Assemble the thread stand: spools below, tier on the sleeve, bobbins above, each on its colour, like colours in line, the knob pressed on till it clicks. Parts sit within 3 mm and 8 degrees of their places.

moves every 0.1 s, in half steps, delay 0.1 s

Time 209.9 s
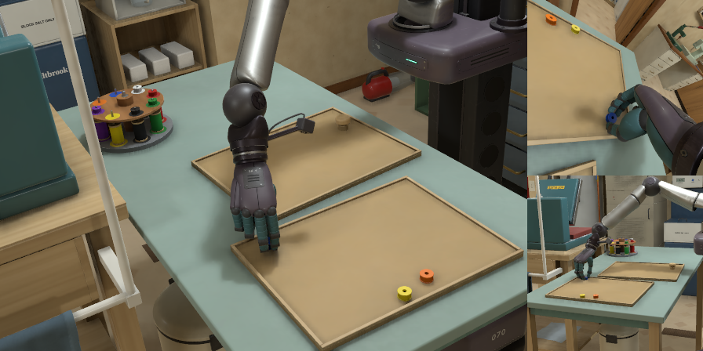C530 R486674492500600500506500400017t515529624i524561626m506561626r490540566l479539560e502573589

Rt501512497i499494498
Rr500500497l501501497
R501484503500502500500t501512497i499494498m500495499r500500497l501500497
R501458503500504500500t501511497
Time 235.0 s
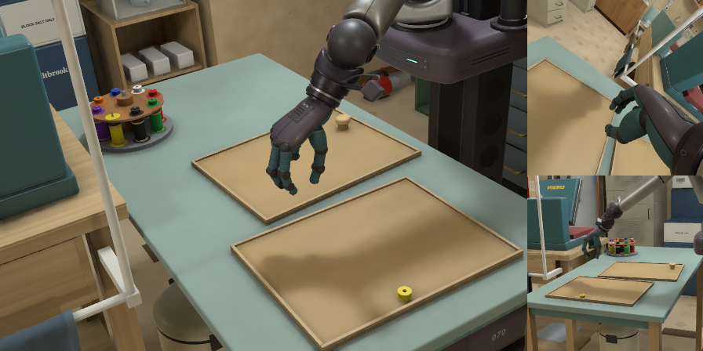C530 R507647488500600500410500456029t515525624i524569625m506569625r490541566l479539559e582547557

R602498389
R601502391
R599510392
R596522395498502499500
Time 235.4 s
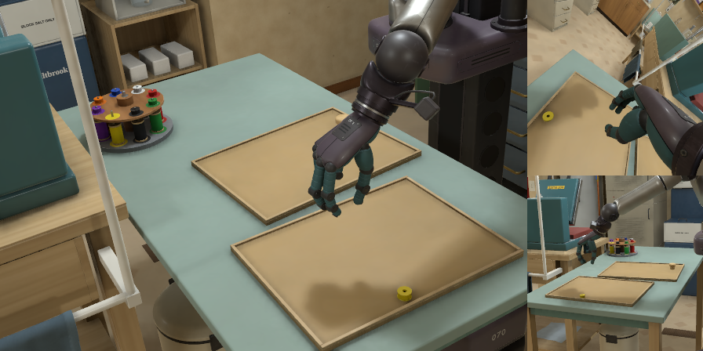C530 R523647470500600501410500457029t515525624i524569625m506569625r490541566l479539559e591557551

R588548403
R579572417
R558592438
R538596461
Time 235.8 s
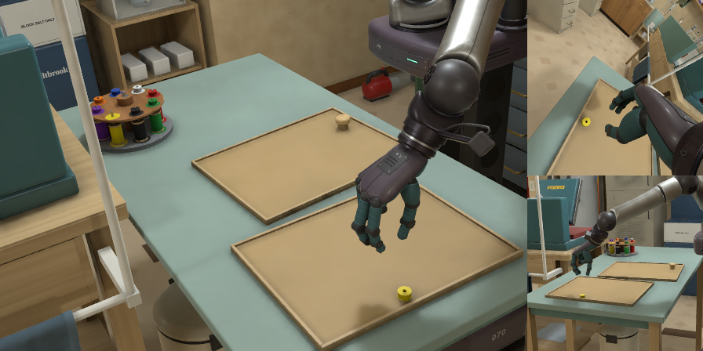C530 R536657455500600500409500458029t515525624i524569625m506569625r490541566l479539559e594572545

R520582480
R509564493
R504538500
R501518503
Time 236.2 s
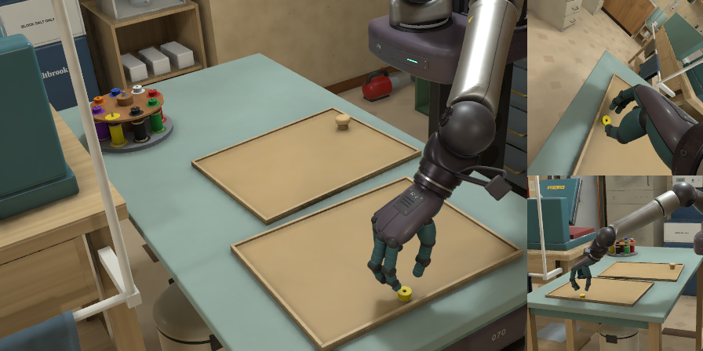C530 R538668452500600500409500458029t515525624i524569625m506569625r490541566l479539559e594580542

R501504503499500502500
hold
hold
hold
